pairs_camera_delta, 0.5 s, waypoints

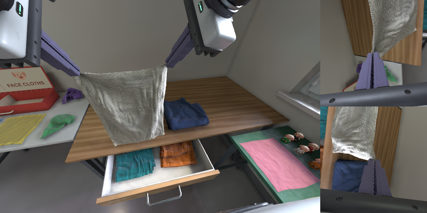R 32 -135 323, -37 21 90, -15 -97 16, 2. L -233 -97 284, -15 19 97, 16 97 -17, 2. Base. Head -12 42. Camera 1369, 0 -74 -67

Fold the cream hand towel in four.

R: position x=-2 y=+6 z=+18 rotation rx=+0.4 ry=+0.3 rz=-0.2 grip=-2 | L: position x=-2 y=+7 z=+18 rotation rx=+0.4 ry=-0.3 rz=+0.5 grip=-1 | base forward=+0 left=+0 turn_left=+0.0 | head pan=+0.1 tilt=-0.1
